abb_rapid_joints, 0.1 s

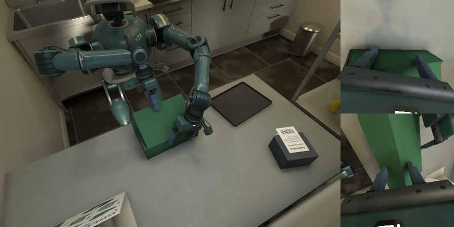R joints 121 19 -103 104 -86 79 -5, 466 -24 952, 42 0 -91, 91 -1 42, 49. L joints 100 9 -110 46 -50 71 30, 612 20 854, 0 -39 -92, -1 -92 39, 90. Torso joints 247. Base. Camera 999 -190 1542, -59 26 -76, 46 89 -5
T_ROB_R: MoveAbsJ [121.1,19.4,-102.6,104.2,-86.5,78.6,-5.4], vmax, fine, tool0;
T_ROB_R: g_MoveTo 48.7;
T_ROB_L: MoveAbsJ [100.2,8.7,-110.1,46.4,-49.9,71.2,29.8], vmax, fine, tool0;
T_ROB_L: g_MoveTo 89.8;
Set_torso [247.0];
Set_base [0.0,0.0,0.0];

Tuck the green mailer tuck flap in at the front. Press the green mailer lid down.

T_ROB_R: MoveAbsJ [119.4,18.9,-103.7,101.8,-88.2,77.4,-6.8], vmax, fine, tool0;
T_ROB_R: g_MoveTo 48.2;
T_ROB_L: MoveAbsJ [100.0,8.7,-109.9,46.1,-49.7,71.5,29.6], vmax, fine, tool0;
